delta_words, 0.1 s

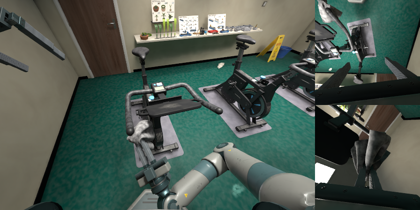R -84 451 226, -48 -29 83, -83 46 -33, 12. L -396 184 374, 12 88 45, -96 22 -18, 128. Base. Head 0 47. Camera 1509, 0 73 68, 100 0 0

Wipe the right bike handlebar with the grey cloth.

R left 3 up 6 away 2 tipaway 1 tipleft 1 close 6 L left 1 down 1 B500500500
